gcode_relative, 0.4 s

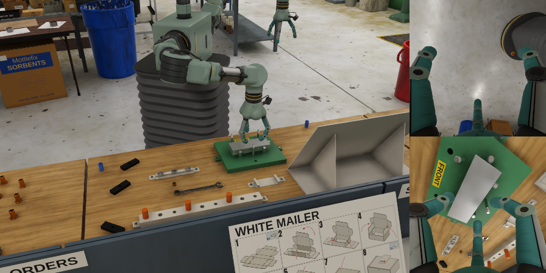R 431 -357 95, 0 0 -100, 57 -82 0, 63, tips 0 -52 146, 29 16 146, -29 16 147. L 375 476 235, 0 0 -100, 0 -100 0, 142, tips 0 82 147, 71 -41 147, -71 -41 147. Base. Camera 684 -1477 788, -31 80 -52, 94 35 -3

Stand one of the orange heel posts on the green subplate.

T1 G91 G1 X-0.2 Y-0.4 Z18.2 A0.0 B0.0 C0.0 S63.5
